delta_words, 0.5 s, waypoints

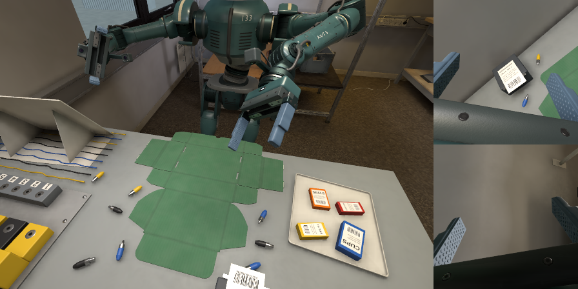R -286 175 503, 50 -24 -83, 30 -85 43, 110. L 66 252 282, -40 43 -81, -48 65 59, 110. Base. Camera 581, 0 68 74, 100 0 0

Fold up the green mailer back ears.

R right 11 down 90 near 96 tipaway 42 cw 12 tipright 49 L right 0 B500500500
